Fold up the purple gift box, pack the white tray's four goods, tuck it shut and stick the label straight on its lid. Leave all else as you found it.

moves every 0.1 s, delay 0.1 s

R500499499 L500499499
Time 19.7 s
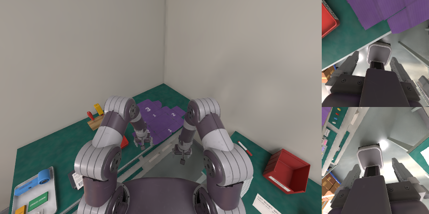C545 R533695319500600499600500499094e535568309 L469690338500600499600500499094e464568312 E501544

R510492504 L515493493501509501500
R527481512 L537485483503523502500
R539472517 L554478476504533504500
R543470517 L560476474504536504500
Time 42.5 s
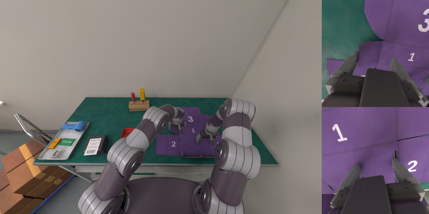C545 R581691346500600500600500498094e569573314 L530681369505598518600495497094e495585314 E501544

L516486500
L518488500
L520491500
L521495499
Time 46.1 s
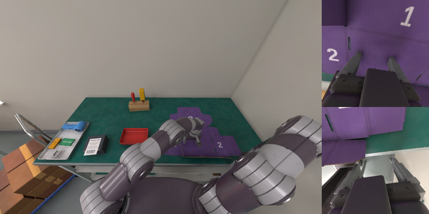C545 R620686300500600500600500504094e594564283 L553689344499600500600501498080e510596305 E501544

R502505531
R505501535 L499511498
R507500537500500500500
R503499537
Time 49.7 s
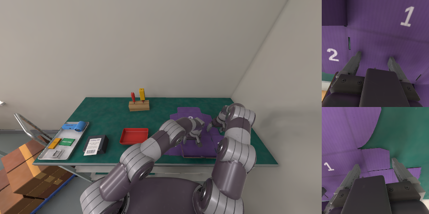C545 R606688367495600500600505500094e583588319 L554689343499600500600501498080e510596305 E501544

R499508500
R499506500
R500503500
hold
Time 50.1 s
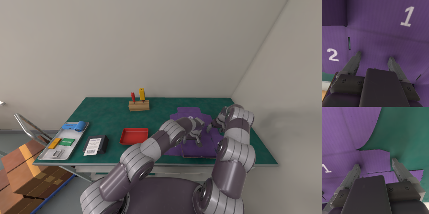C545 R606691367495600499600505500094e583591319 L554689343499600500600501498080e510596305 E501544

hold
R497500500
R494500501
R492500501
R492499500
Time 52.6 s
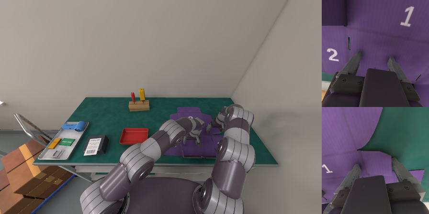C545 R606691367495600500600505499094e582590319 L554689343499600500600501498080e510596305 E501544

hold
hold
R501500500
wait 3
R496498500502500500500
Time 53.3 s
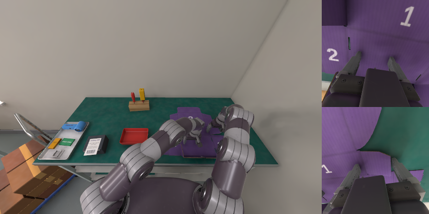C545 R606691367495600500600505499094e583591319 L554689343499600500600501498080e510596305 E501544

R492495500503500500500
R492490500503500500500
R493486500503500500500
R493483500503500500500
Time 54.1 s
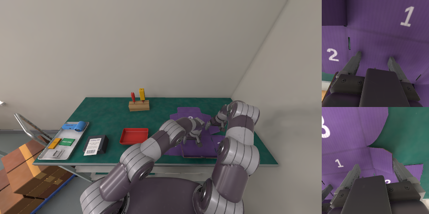C545 R600682367495600508600505500094e579579316 L554689343499600500600501498080e510596305 E501544

R482488500
R480491500
R479494500
R478497500
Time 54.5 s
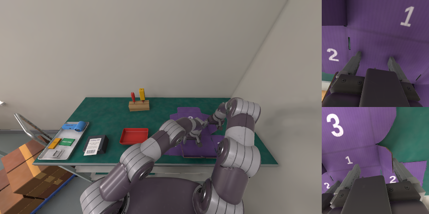C545 R593677367495599510600505499094e574574314 L554689343499600500600501498080e510596305 E501544

R478498500
R478497500500499504500
R479496500500499509500
R479499500500499511500
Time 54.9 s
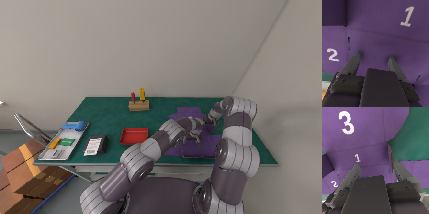C545 R584676367493599509600507500094e570571314 L554689343499600500600501498080e510596305 E501544

R479504500500499511500
R480509500500498512500
R483512500500499512500
R487514500500499510500
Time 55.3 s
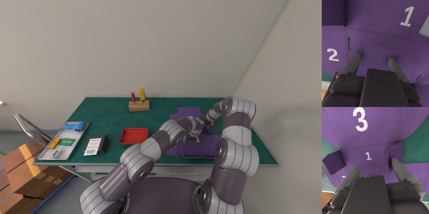C545 R576677367477597509597522502094e571573315 L554689343499600500600501498080e510596305 E501544

R490515499500499508500
R493514499501499505500
R496512500
R498508500
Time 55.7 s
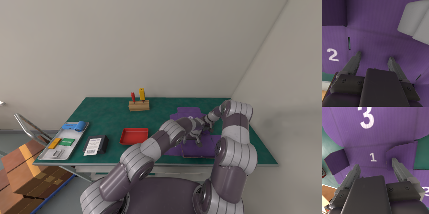C545 R571683367466594509594534503094e573579317 L554689343499600500600501498080e510596305 E501544

R500501500
R506488500499501496500
R514476500499502491500
R522474500500502486500
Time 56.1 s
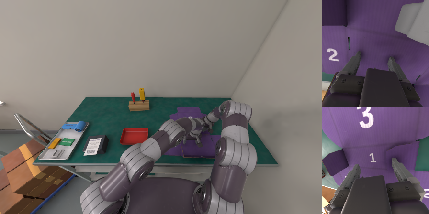C545 R572683367468594509595532503094e572578317 L554689343499600500600501498080e510596305 E501544

R530482500500500483500
R538496501500492481500
R543507502500481481500
R539510502500466485500
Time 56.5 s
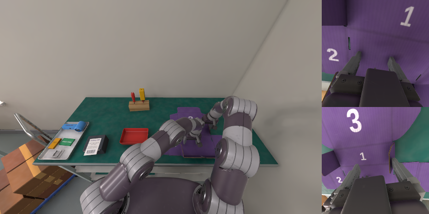C545 R584676367490599509599510505094e571572314 L554689344499600500600501498080e510596305 E501544

R531507501500454490500
R521504500500448494500
R513503500500448495500
R506502500500448495500
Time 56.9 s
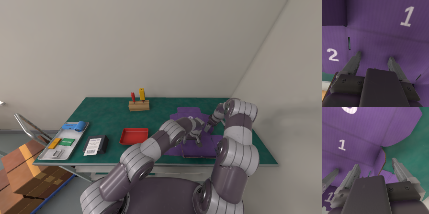C545 R597680368500600507579496561094e575577316 L554689343499600500600501498080e510596305 E501544

R502501500500449495500
R500500500500454496500
R500499499500464497500
R500497493500480498500
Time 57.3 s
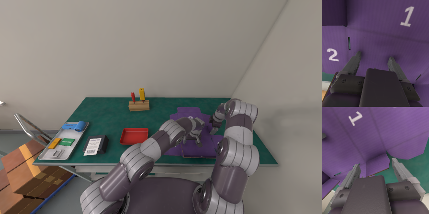C545 R598680368500600507519493598094e576578316 L554689343499600500600501498080e510596305 E501544

R500495487
R499489484499500500500
R498485480497503501500
R495483475496509501500
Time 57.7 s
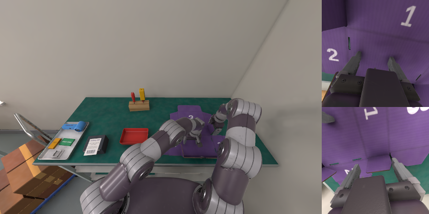C545 R599677364501600508501492600094e575574313 L554689343499600500600501498080e510596305 E501544

R493484470495515501500
R491488467495519502500
R491492465495519502500
R493498464495516501500
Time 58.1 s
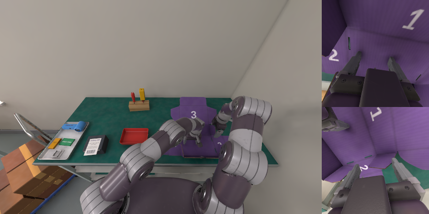C545 R596670354501600505518495598094e573565306 L554689343499600500600501498080e510596305 E501544

R495503465496511501500
R497507469497506501500
R498509475497503501500
R499509481
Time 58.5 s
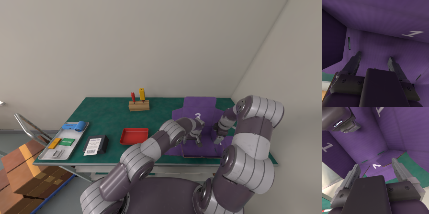C545 R594670342501600502533498594094e572560300 L554689344499600500600501498080e510596305 E501544

R499507487
R499505493
hold
hold
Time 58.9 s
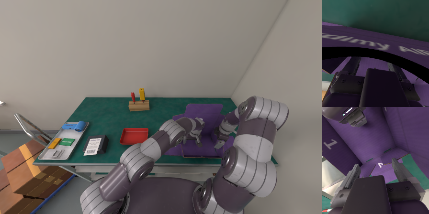C545 R594672336500600501534499594094e573559299 L554689344499600500600501498080e510596305 E501544

hold
Re503499505 L499492499e501506501
L499473498500503499500
L499456496503515499500
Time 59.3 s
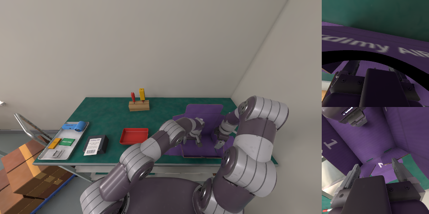C545 R594672336500600501534499594094e572559299 L553689343499600500600501498080e510596305 E501544

L497452492505529501500
L496452491507536502500
L495456491507538502500
L490467489505539503500
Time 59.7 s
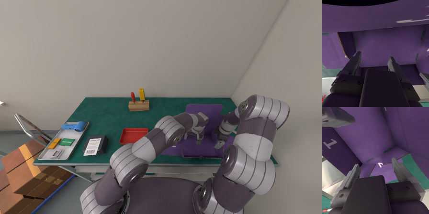C545 R594672336500600501534499594094e572558299 L552671341499600506594503465080e506582298 E501544

L484480487503538504500
L479489486501538504500
L476495485501538505500
L475497485501538505500
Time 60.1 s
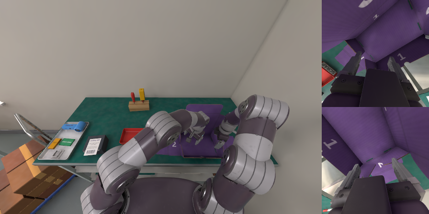C545 R594672336500600501535499594094e572558299 L547661336501599511561509421080e500570293 E501544

L475497485501538505500
L475497485500538505500
L477499486500535505500
L485504491500522503500
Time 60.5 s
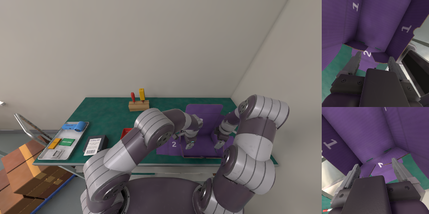C545 R594672336500600501535499594094e572558299 L537660330501599512510512401080e493562288 E501544

L494510496
L498514501500501501500
L499515505
L500512512499498500500
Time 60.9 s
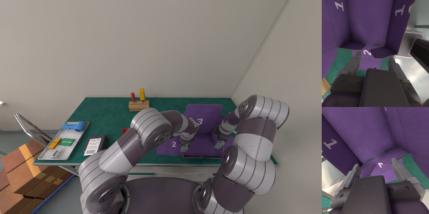C545 R594672336500600501534499594094e573558299 L533664328500599512489512401080e493562288 E501544

L501510517498497499500
L501507518499497499500
L500508516500496499500
L500510512498496500500
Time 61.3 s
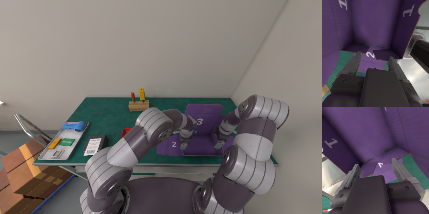C545 R594672336501600501534499594094e573558299 L534667334500600510492510401080e494566293 E501544

L500512509495497500500
L500513504494499500500
L499514500494499500500
L499512497
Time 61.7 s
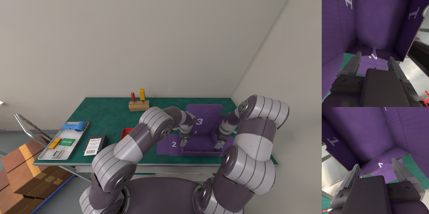C545 R594672336501600501534499594094e573558299 L534669339500600503496503400079e496571298 E501544

hold
L499510496501500500500
hold
hold
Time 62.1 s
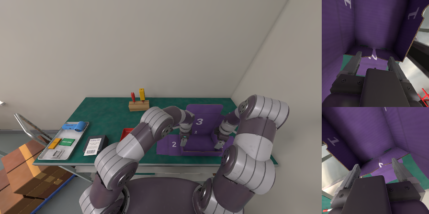C545 R594672336501600501535499594094e573558299 L535670339501600499495499400079e496572300 E501544

R499487499 L498511496501499501493
R497473500500501501500 L498512496
R489466506504505501500 L498512497
R480467512509510501500 L498512496
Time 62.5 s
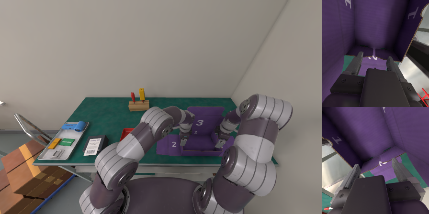C545 R594667336500600501535499594094e571556296 L535670339500600499496499400071e496572299 E501544

R475469517511512501500
R476471520511511501500
R485482527507507501500
R495493535
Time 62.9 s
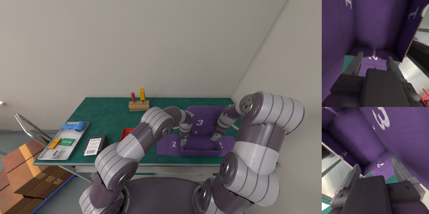C545 R585654342501599515548487587094e563548289 L535670340500600500496500400071e496573300 E501544

R499503535
R500505530
R500503518
R503501505502502500500
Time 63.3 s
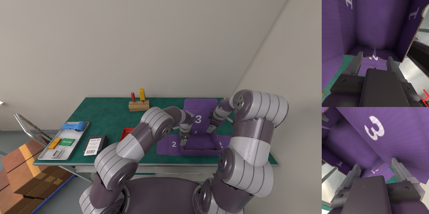C545 R584654356500599516551486585094e564552297 L535670340500600501496501400072e496572300 E501544

R519501487500512502500
R536504472496524503500
R546507465494530504500
R547509464494532504500
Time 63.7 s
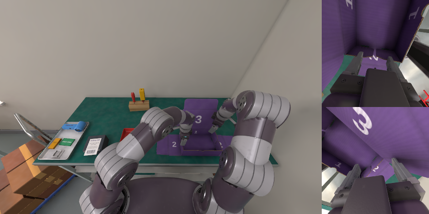C545 R591655352501599514564489576094e568553296 L535670340501600501496501400071e496572300 E501544

R546513470494533503500
R546519477494534502500
R545526485495534501500
R544530490495532501500
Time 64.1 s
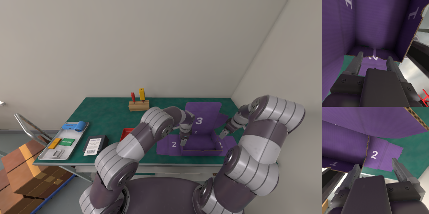C545 R610660341500600506592498539094e578557295 L535670340500600500496500400071e496572300 E501544

R541536494496526502500
R536542495497519503500
R525549496499511503500
R514550498500504502500
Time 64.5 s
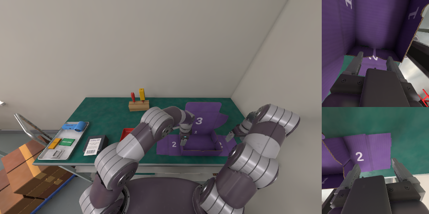C545 R627675338497600500600503503094e592571300 L535670340500600500496500400071e496572300 E501544

R506538499500501501500
R502521499
R500510498
R499506498
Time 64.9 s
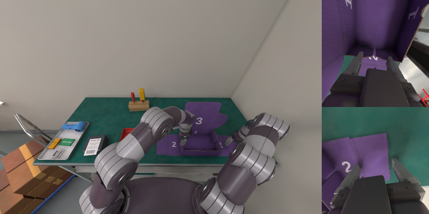C545 R631691338494600500600506499094e598584303 L534670339500600500496500400071e496572300 E501544

hold
hold
R495502499
R491500499
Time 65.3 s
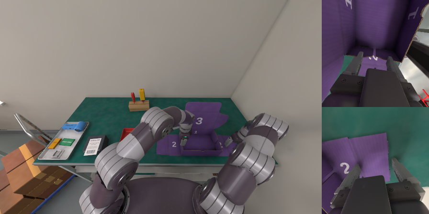C545 R631692338496600500600504499094e598584304 L535670340501600500496500400071e496572300 E501544

R489500499
R490500500
R494499500
R495498499
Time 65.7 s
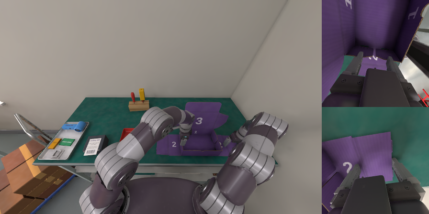C545 R628691338496600500600504499094e597583304 L535670340500600500496500400071e496572300 E501544

R495494499
R494489499
R492483499
R489480499
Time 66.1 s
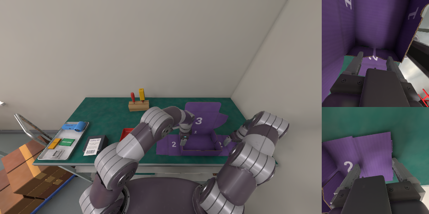C545 R628689338496600500600504499094e595581303 L534670340500600500496500400071e495572300 E501544

R486478499
R483478498
R480480498
R482486498
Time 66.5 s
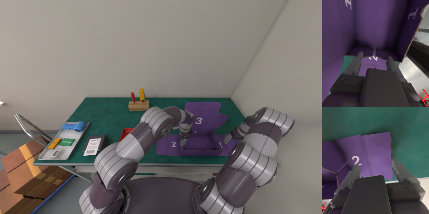C545 R625680338497600500600503499094e591574302 L534670340500600500496500400071e495572300 E501544

R500503499
R519521499
R522532499
R514533499
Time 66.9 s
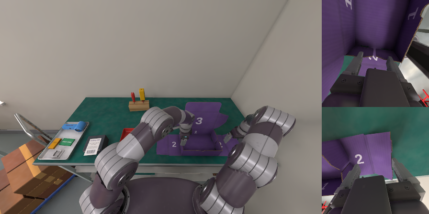C545 R626680338496600500600504499094e593575302 L535670340501600500496500400071e496572300 E501544

R507525499
R502515499
hold
hold
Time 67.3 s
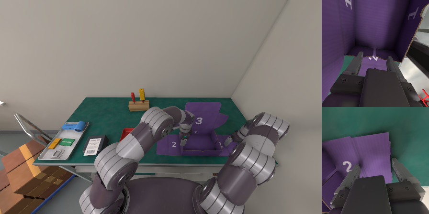C545 R629691338494600500600505499094e597584303 L535670339500600500496500400071e495572300 E501544

hold
R500500500
R499500500
R496499500
R493498500
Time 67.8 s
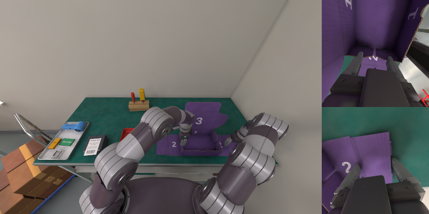C545 R629691338495600500600505499094e597584304 L535670340500600500496500400071e496572300 E501544

R493493499
R494488499
R492482499
R489478499
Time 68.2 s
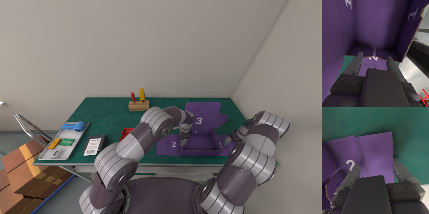C545 R627688338495600500600505499094e596581303 L535670340500600500496500400071e496572300 E501544

R486477499
R484480499
R481483499
R481487499
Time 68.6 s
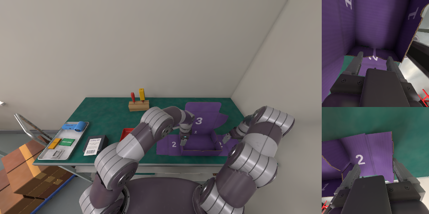C545 R622679338496600500600504499094e591573302 L535670340500600500496500400071e496572300 E501544

R487492499
hold
hold
hold
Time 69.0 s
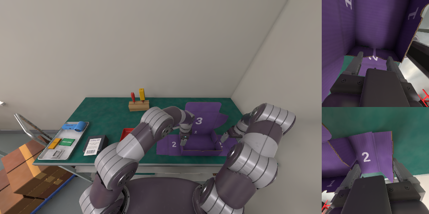C545 R618676338495600500600505499094e588569301 L535670340500600500496500400071e496572300 E501544

R499500499500500501460
R499500499500500500460
R499500499500500500460
R499500500500500500460
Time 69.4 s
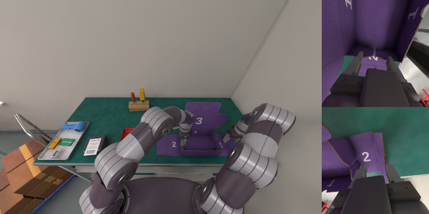C545 R618676338495600500600505499046e588569301 L535670340500600500496500400071e496572300 E501544

R499500500500500501460
R499500500500500501483
hold
hold
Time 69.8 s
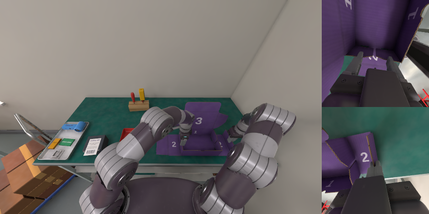C545 R619676338496600500600504499003e587569301 L534670340500600500496500400071e495572300 E501544

R494494499500499501500
R495483499500500499500
R491474499500500499500
R485468499
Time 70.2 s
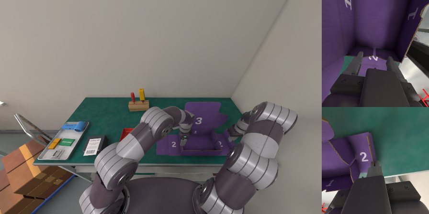C545 R618672338501600500600499499002e585566300 L534670339500600500496500400071e495572300 E501544

R477467499
R469469499
R464476499
R461483500
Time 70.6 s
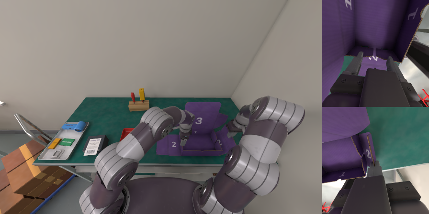C545 R609659338501600500600499499002e578557295 L535670340501600500496500400071e495572300 E501544

R468491500
R482497499
hold
R499500499500499501500
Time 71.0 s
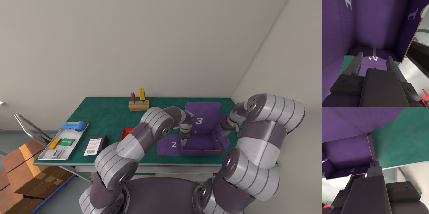C545 R600655338501600500600499499002e571552293 L535670340501600500496500400071e496572300 E501544

hold
R491501500500499500528 L496511495
R477502500 L496509495
R467505500 L496507495
